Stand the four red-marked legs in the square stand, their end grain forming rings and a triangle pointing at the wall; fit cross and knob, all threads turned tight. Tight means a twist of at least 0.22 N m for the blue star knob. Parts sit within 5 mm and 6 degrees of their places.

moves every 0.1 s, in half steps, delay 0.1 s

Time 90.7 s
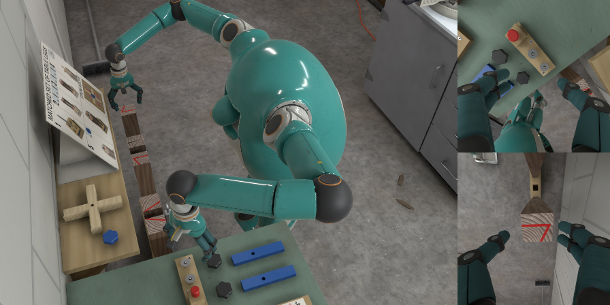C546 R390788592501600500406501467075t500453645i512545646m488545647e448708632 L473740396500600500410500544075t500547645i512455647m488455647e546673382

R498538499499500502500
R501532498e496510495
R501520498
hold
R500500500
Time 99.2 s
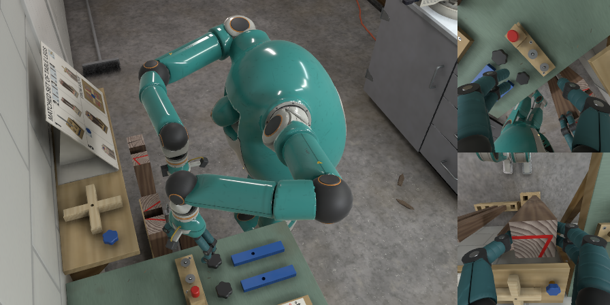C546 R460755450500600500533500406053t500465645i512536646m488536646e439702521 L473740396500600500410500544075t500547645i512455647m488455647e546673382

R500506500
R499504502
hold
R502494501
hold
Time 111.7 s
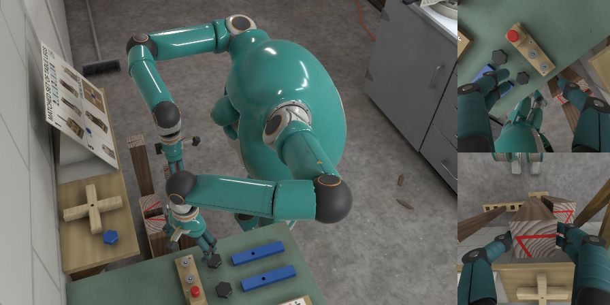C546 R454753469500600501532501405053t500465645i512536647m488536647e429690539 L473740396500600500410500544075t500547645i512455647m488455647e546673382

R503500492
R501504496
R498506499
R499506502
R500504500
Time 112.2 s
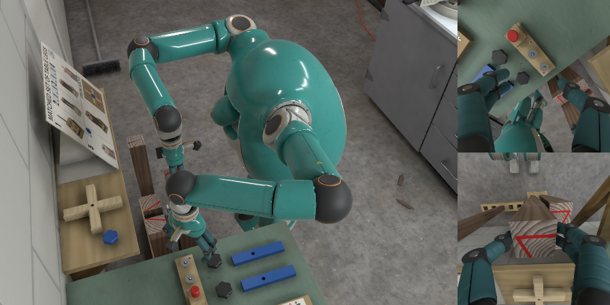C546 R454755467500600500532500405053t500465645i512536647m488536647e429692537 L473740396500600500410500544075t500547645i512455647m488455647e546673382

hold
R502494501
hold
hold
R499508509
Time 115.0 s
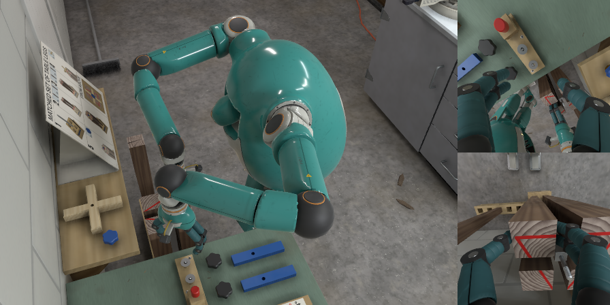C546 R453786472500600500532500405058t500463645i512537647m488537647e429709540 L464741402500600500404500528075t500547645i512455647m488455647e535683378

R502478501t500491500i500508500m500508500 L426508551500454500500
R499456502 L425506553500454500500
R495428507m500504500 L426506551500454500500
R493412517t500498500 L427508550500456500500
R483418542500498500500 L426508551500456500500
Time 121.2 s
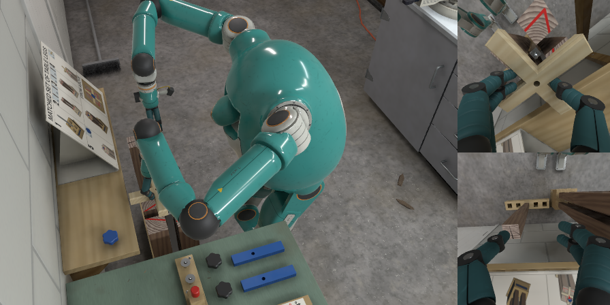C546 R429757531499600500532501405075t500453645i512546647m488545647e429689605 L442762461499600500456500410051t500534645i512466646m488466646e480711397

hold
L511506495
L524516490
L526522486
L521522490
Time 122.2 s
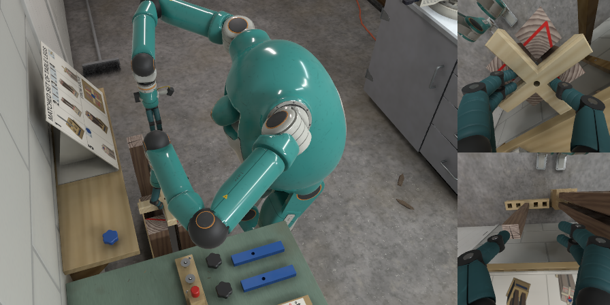C546 R429757531499600500532501405075t500453645i512546647m488545647e429689605 L447770459500600500456500410051t500534645i512466646m488466646e485715394

hold
hold
L500512500
L500526500
L500530500
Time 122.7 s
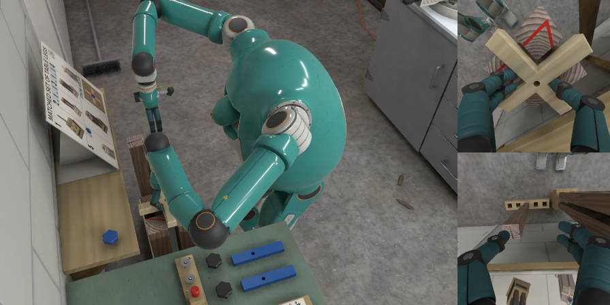C546 R429756531499600500532501405075t500453645i512546647m488545647e429689605 L447773459500600500456500410051t500534645i512466646m488466646e485716394

L500524500500498500500
L500520500
L500518500
hold
L500502500
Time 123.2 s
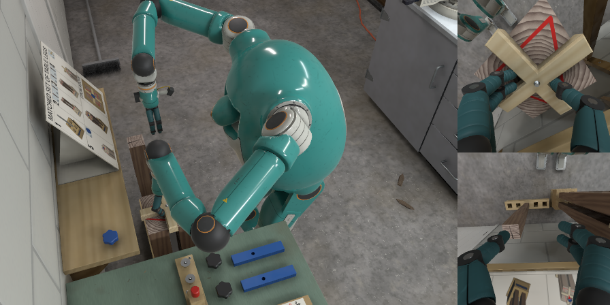C546 R429757531499600500532501405075t500453645i512546647m488545647e429689605 L447779459500600500457500410051t500534645i512466646m488466646e486720394

hold
L500500500
Lt500486497i500511498m500511498
Lt500495500i500504500m500504500
Lt500501500i500499500m500499500
Lt500502500i500498500m500498500
Lt500503500i500497500m500497500
Lt500503500i500496500m500496500
L500496500t500506500i500494500m500494500
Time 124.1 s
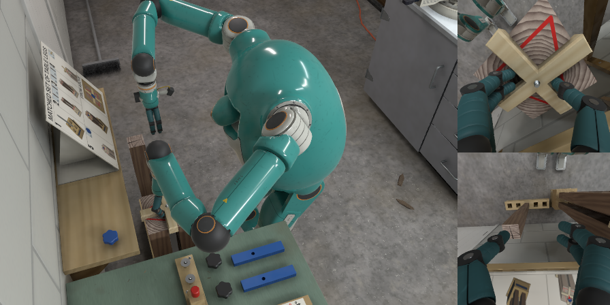C546 R429757531499600500532501405075t500453645i512546647m488545647e429689605 L447779459500600500457500410057t500537645i512463647m488462647e486720395

L500480500
L498460499i500497500m500498500
L491436492i500499500
L480418484
L468414469500496500500
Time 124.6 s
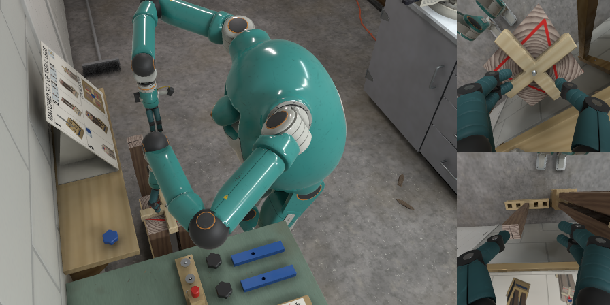C546 R429757531499600500533501405075t500453645i512546647m488545647e429689605 L446768458499600500457500410067t500543645i512458647m488458647e485716394

L458420455500488500500
L451446437499476497500
L442470422499464497500
L439486415500458500500
L440492413499458502500
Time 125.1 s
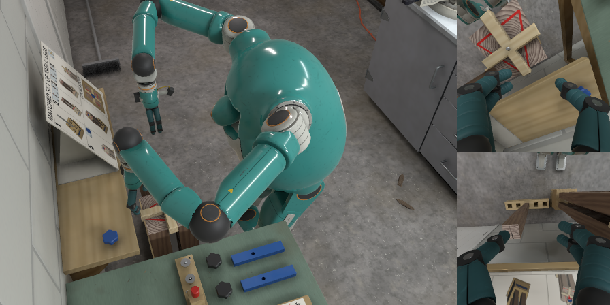C546 R429757531499600500532501405075t500453645i512546647m488545647e429689605 L432753442501600501477501403067t500543645i512458647m488458647e486706392

L443494417499460502500
R500500500 L448494423499462502500
L461496444499472502500
L474498463499482502500
L488498482499490502500
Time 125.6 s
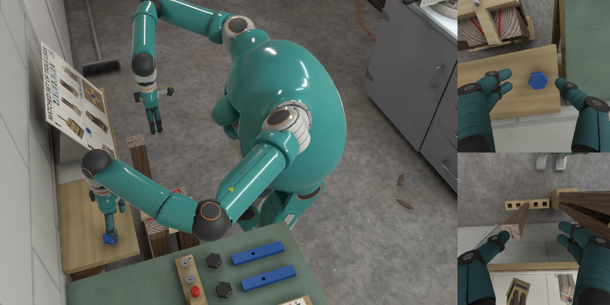C546 R429757531499600501532501405075t500453645i512546647m488545647e429689605 L418751423500600501510501401067t500543645i512458647m488458647e486704391

hold
L500500500
hold
L497502501t500496500i500504500m500504500
L488512497t500495500i500505500m500505500
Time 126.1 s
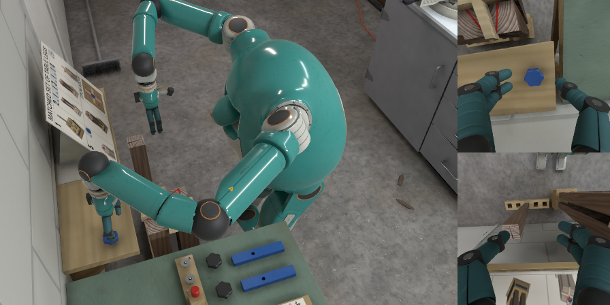C546 R429757531499600500533501405075t500453645i512546647m488545647e429689605 L417751421499600500513500401067t500543645i512458647m488458647e486704392

L477524494t500495500i500505500m500505500
L479538495t500496500
L485546497t500489498i500508499m500509499
L494542498t500496500i500503500m500503500
L498532499500500500500t500502500i500499500m500499500
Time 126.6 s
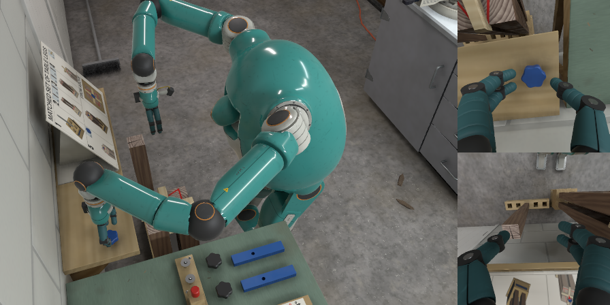C546 R429757531499600501532501405075t500453645i512546647m488545647e429689605 L413760420500600500513500401049t500532645i512466646m488467646e483707394

L500518500
hold
L500500500
hold
Lt500496500i500504500m500504500
L500502500t500489500i500512500m500512500
Lt500489500i500512500
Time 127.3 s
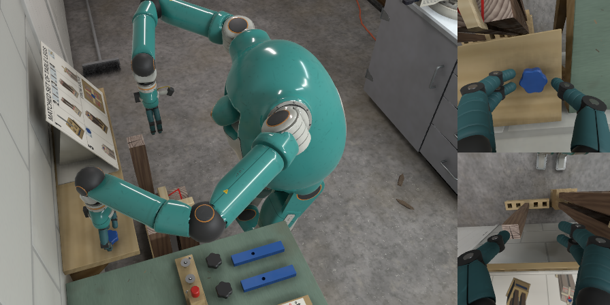C546 R429757531499600500533501405075t500453645i512546647m488545647e429689605 L413763420500600500513500401054t500536645i512465647m488465646e483709394

Lt500497500i500502500m500502500
Lt500487497i500509498m500509498
Lt500476491i500519494m500518494
Lt500469486i500526491m500525491
Lt500471487
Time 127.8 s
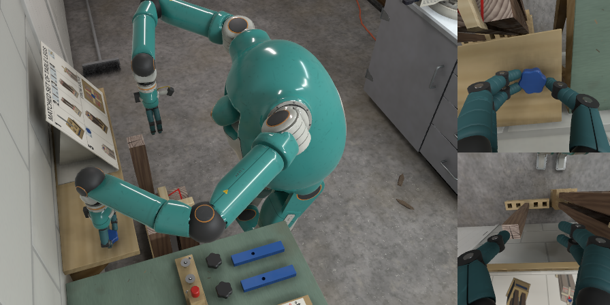C546 R429757531499600501532501405075t500453645i512546647m488545647e429689605 L413764420500600500513500401035t500525645i512474646m488474646e483709394

Lt500471487i500525491m500525492
Lt500472488m500524492
L502496501
L505480503t500473489i500524492
L509464511i500523492m500523492
L526470540t500474489m500523493
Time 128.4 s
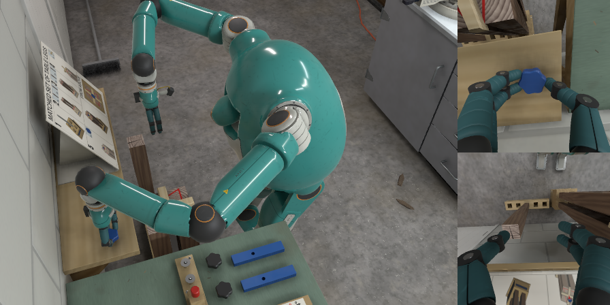C546 R429757531499600501532501405075t500453645i512546647m488545647e429689605 L414762420500600500513500401033t500525644i512474646m488474646e483709394

L545486569
L553498585e505498496
L554502588
L556504589
L556508584t500475490i500522493m500522493
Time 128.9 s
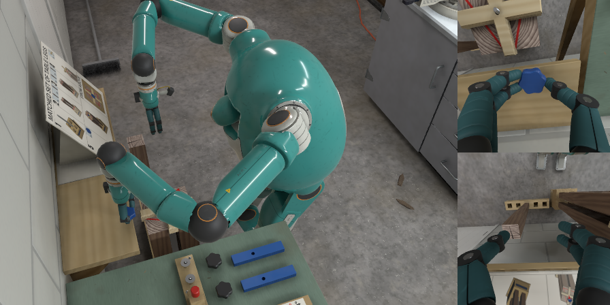C546 R429757531499600500532501405075t500453645i512546647m488545647e429689605 L425758438499600500513500401033t500525644i512474646m488474646e484707393

L554514570
L549522553
L540524537
L531520526
L515510513
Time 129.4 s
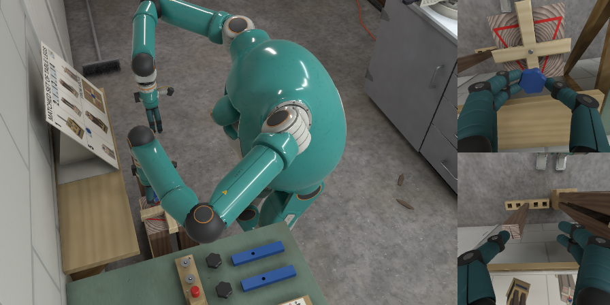C546 R429757531499600500532501405075t500453645i512546647m488545647e429689605 L439762455499600500513500401033t500525644i512474646m488474646e483711395

L505502503
hold
hold
L516510501
L531520504
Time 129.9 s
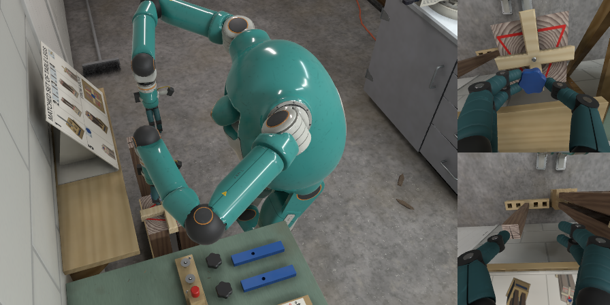C546 R429757531499600500533501405075t500453645i512546647m488545647e429689605 L442763457499600500513500401033t500525644i512474646m488474646e483712395

L529526503
L516524501
L506522502
L500516500
L500508500
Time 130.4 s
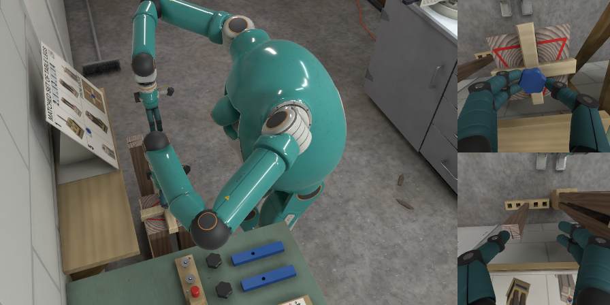C546 R429757531499600500532501405075t500453645i512546647m488545647e429689605 L447770457500600500513500401033t500525644i512474646m488474646e486716393

L500502500
hold
Lt500475490i500521493m500520493
L500500500498502499500
L500500500498520499500
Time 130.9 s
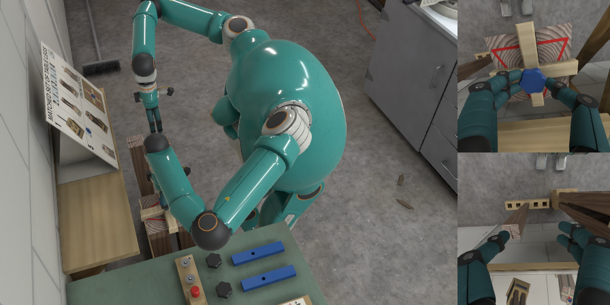C546 R429757531499600501532501405075t500453645i512546647m488545647e429689605 L447771457500600501513501401033t500525645i512475646m488475646e486716393

L499500502500542500500
L499500502500572500500
L499500502499598502500
L501500503499610502500
L501500503498612499500e496484499
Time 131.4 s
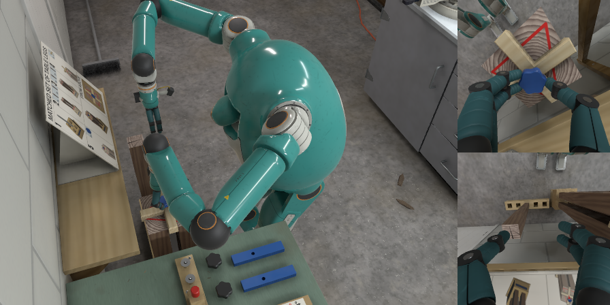C546 R429757531499600501532501405075t500453645i512546647m488545647e429689605 L447771457500600501452500412033t500525645i512475646m488475646e486715393

L501500503498612499500
L502500501500610500500
L502500501500612500500
L503500502499612502500
L503500502499614502500
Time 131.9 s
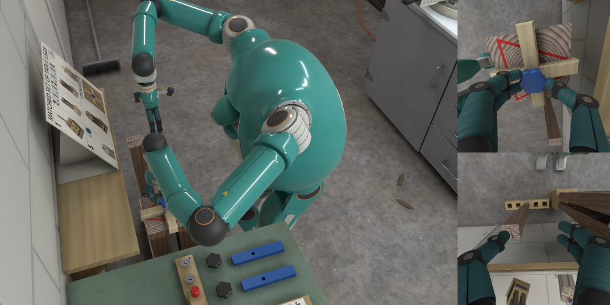C546 R429757531499600501533501405075t500453645i512546647m488545647e429689605 L447771458500600500400500499033t500525645i512475646m488475646e485712393

L504500501500612500500
L504500501500610500500e499484497
L504500501500612500500
L503500499500612500500
L504500498500612500500
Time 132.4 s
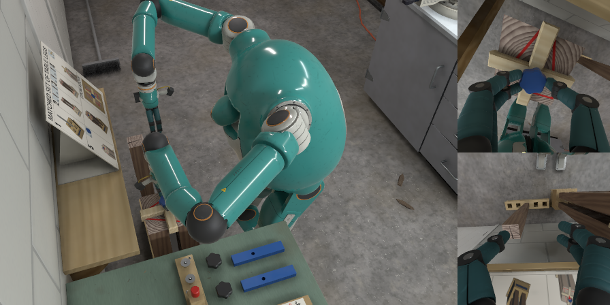C546 R429757531499600501532501405075t500453645i512546647m488545647e429689605 L447771458500600500451500587033t500526645i512475646m488475646e484709393

L504500498500612500500
L504500498500612500500
L504500498500612500500
L502500497500612500500e499486497
L502500497500612500500
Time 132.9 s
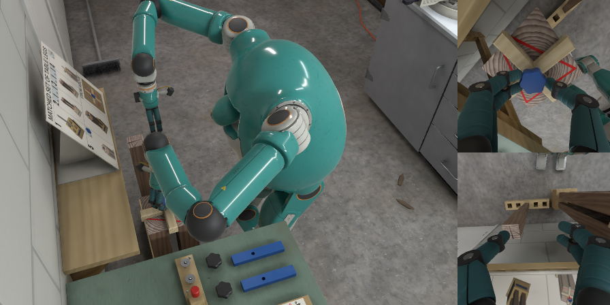C546 R429757531499600500532501405075t500453645i512546647m488545647e429689605 L447771458500600500552500585033t500525645i512475646m488475646e484707393

L502500497500612500500
L501500496500612500500
L501500496500612500500
L499500497498612499500
L499500497498612499500e500486500
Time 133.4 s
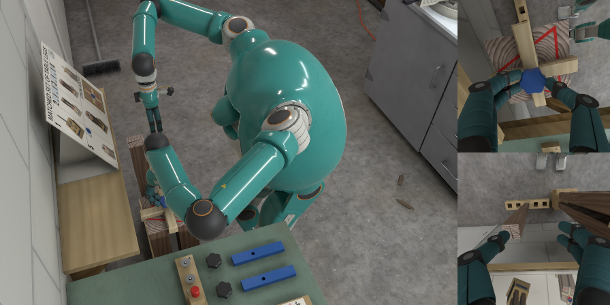C546 R429757531499600500532501405075t500453645i512546647m488545647e429689605 L447771458500600500600500496033t500525645i512475646m488475646e484705393

L499500497500614500500
L499500497500604500500
L498500499500564500500
L498500499500522500500
L498500499500504500500
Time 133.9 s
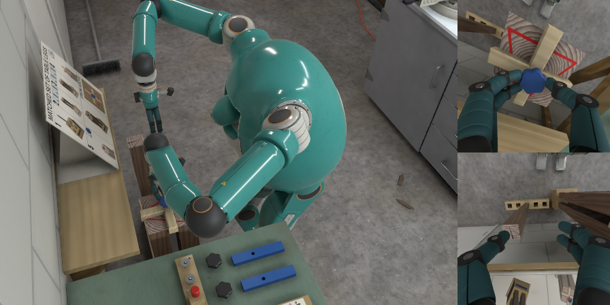C546 R429757531499600500533501405075t500453645i512546647m488545647e429689605 L447771457500600500565500424033t500525645i512475646m488475646e484703393

hold
hold
L500500500500498500500t500481494i500515496m500515496
L500500500500492500500t500493498i500505499m500505499
L500500500500478500500t500501500i500499500m500499500
L500502500500458500500t500502500i500498500m500498500
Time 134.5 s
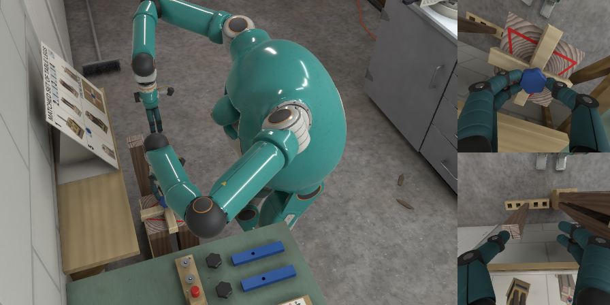C546 R429757531499600500533501405075t500453645i512546647m488545647e429689605 L447771457500600500566500425034t500526645i512474646m488475646e484703393

L500502500500428500500t500503500i500497500m500497500
L500500500500400500500t500503500i500497500m500497500
L500500500500388500500e497502501
L499500502500388500500
L500500500501388498500t500501500i500499500m500499500
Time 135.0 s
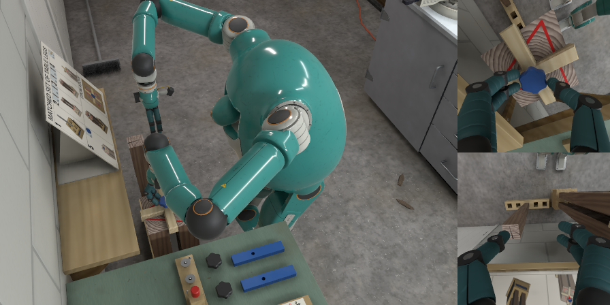C546 R429757531499600500532501405075t500453645i512546647m488545647e429689605 L447771457500600500599500489043t500530645i512470647m488471646e484704393

L500500500501388498500t500501500
L500500500500386500500m500499500
L500500500500388500500
L502500501500388500500
L500500500500388500500t500501500e500502500
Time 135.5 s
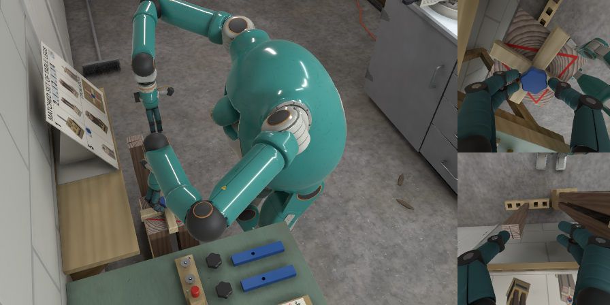C546 R429757531499600500532501405075t500453645i512546647m488545647e429689605 L447771458500600500557500582045t500531645i512470647m488470646e484707393

L500500500500388500500
L500500500500386500500
L500500500500388500500
L500500500500388500500
L500500500500386500500
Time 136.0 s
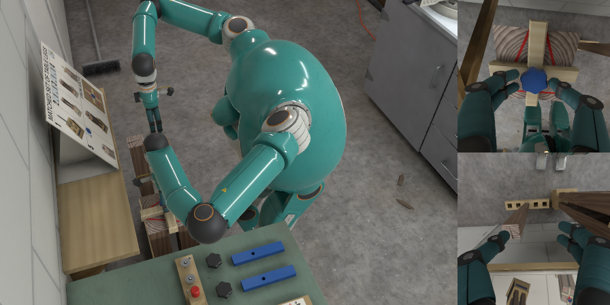C546 R429757531499600500532501405075t500453645i512546647m488545647e429689605 L447771458500600500455500589046t500532645i512470647m488469646e484709393

L500500500500386500500
L500500500500388500500e502504501
L500502500500388500500
L500500500500388500500
L500502500501386498500
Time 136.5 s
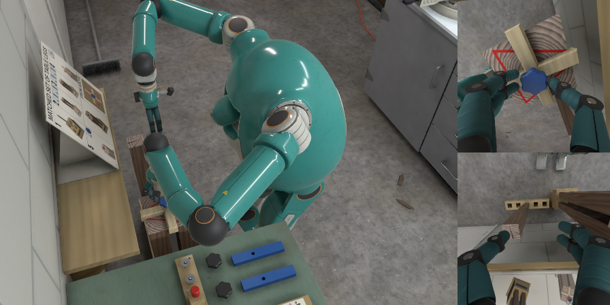C546 R429756531499600500533501405075t500453645i512546647m488545647e429688605 L447771458500600500400500503046t500532645i512470647m488469646e485711393

L500500500500388500500
L500500500500386500500
L500500500500386500500e501506498
L500500500500388500500
L500498500500388500500
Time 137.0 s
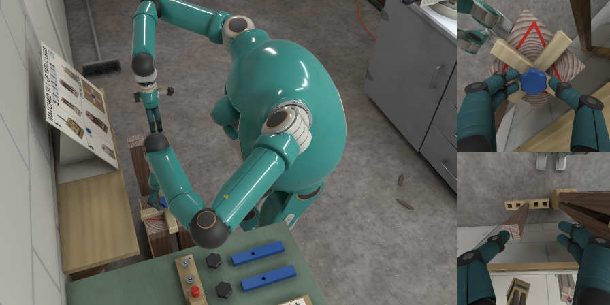C546 R429757531499600500533501405075t500453645i512546647m488545647e429689605 L447771458500600500450500413046t500532645i512470647m488469646e485715393

L500500500500396500500
L500502500500436500500
L500500500502478501500
hold
L500500500500500500500
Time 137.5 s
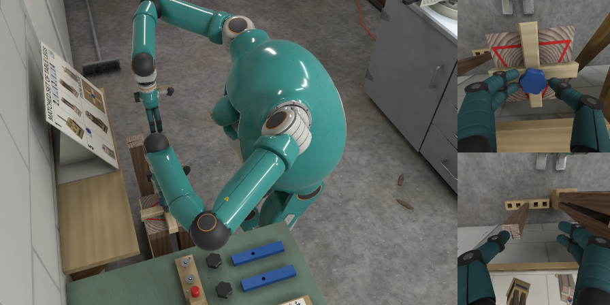C546 R429757531499600500532501405075t500453645i512546647m488545647e429689605 L447771458499600500519500402046t500532645i512470647m488469646e486717393

hold
Lt500497500i500504500m500504500
L500500500500502500500t500496500i500505500m500505500
L500500500500508500500t500496500i500505500
L500500500500522500500t500496500i500504500m500505500
L500500500500542500500t500499500i500501500m500500501
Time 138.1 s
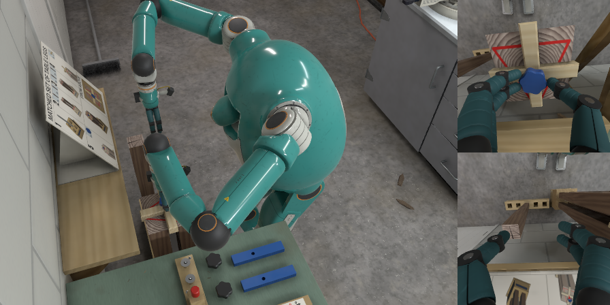C546 R429757531499600500532501405075t500453645i512546647m488545647e429689605 L447771458499600500517500401039t500529645i512473647m488473646e486717393

L500500500500572500500t500489497i500509498m500509498
L500500500500600500500t500477492i500518494m500518494
L500500500500610500500t500471488i500522492m500523492e497482498
L500500500500612500500t500474490i500520493m500520493
L500500500499614502500i500519494
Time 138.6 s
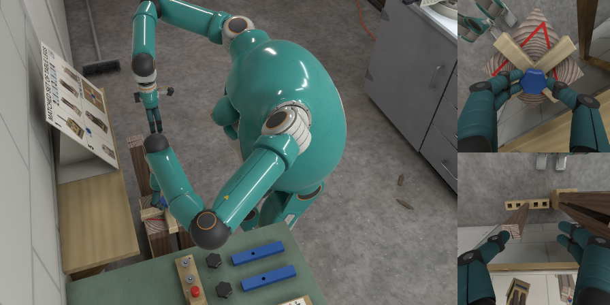C546 R429757531499600501533501405075t500453645i512546647m488545647e429689605 L447771458500600501447500415034t500527645i512476646m488475646e485714393

L502498501499614502500t500476491i500518494m500519494
L502498501500612500500t500477492
L502500501500614500500t500478492i500517495m500518495
L502500501500614500500m500517495
L502500501499612502500i500516495e497484501
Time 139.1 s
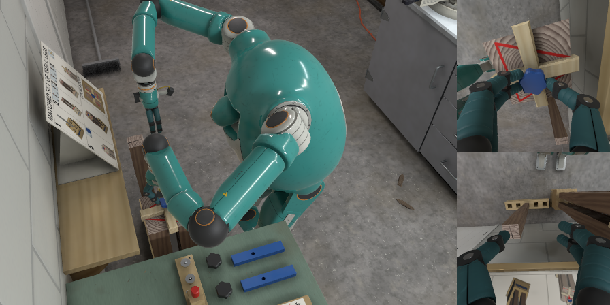C546 R429757531499600501532501405075t500453645i512546647m488545647e429689605 L447771458500600501400500507034t500527645i512476646m488475646e485712393

L503500499499614502500
L503500499500614500500
L503500499498612499500
L503500499500612500500t500479493m500516495
L503500499500612500500
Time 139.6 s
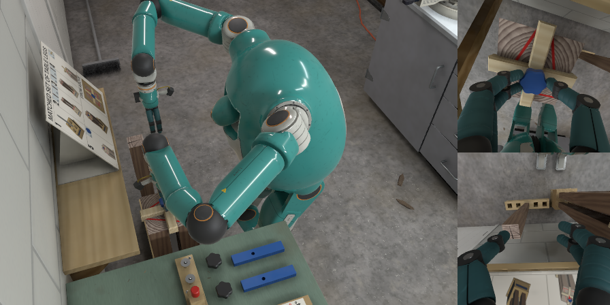C546 R429757531499600501532501405075t500453645i512546647m488545647e429689605 L447771458500600500459500591034t500527645i512476646m488475646e484709393

L503500499500614500500
L503500499500614500500e501484498
L501500498500612500500i500515496
L502500497499612502500
L502500497500614500500
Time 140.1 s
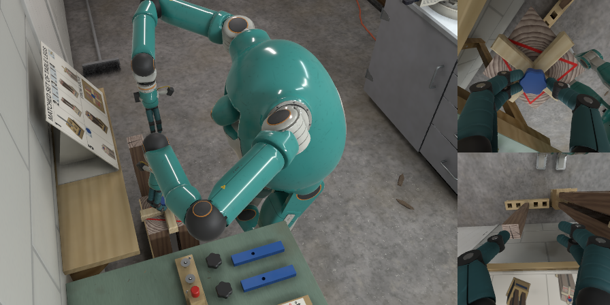C546 R429756531499600500533501405075t500453645i512546647m488545647e429688605 L447771458500600500560500580034t500527645i512476646m488475646e484706393

L501500498500614500500
L501500498500612500500
L501500498500612500500
L501500498499614502500
L499500497499614502500t500481493m500516495e498486499
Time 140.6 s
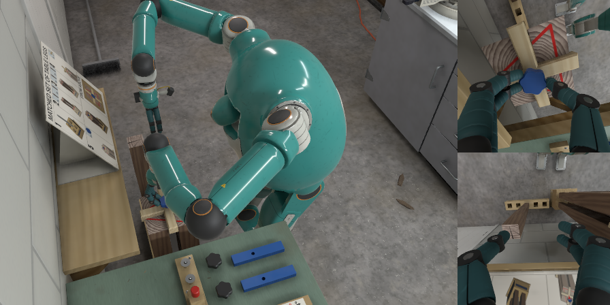C546 R429757531499600500533501405075t500453645i512546647m488545647e429689605 L447771458500600500599500485034t500527645i512476646m488475646e484705393

L499500497498604499500
L498500499500564500500
L500500500500524500500
hold
hold
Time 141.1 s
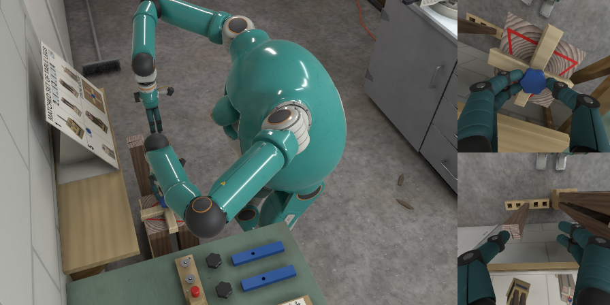C546 R429757531499600500532501405075t500453645i512546647m488545647e429689605 L447771458500600500564500423034t500527645i512476646m488474646e484703393

L498500499500498500500t500485496i500512497m500512497
L498500499500492500500t500495499i500504499m500504499
L500500500500478500500t500501500i500499500m500499500
L500500500500458500500t500502500i500498500m500498500
L500500500500426500500t500503500i500497500m500497500
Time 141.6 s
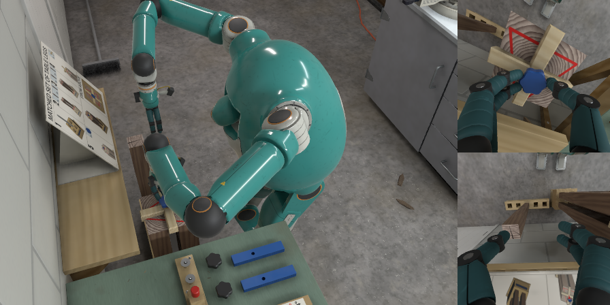C546 R429757531499600500532501405075t500453645i512546647m488545647e429689605 L447771458500600500570500428037t500528645i512475647m488473647e484703393

L500500500500400500500t500503500i500497500m500497500
L500500500500392500500
L500500500500388500500t500501500i500497500e500502500
L500500500500386500500
L500500500500388500500
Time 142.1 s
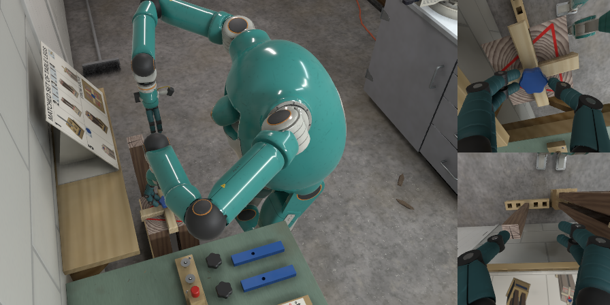C546 R429757531499600501533501405075t500453645i512546647m488545647e429689605 L447771458500600500600500510044t500531645i512471647m488470647e484705393

L500500500500388500500t500501500
L500500500502388501500
L500500500502386501500
L500500500500386500500e500504500
L500500500500386500500
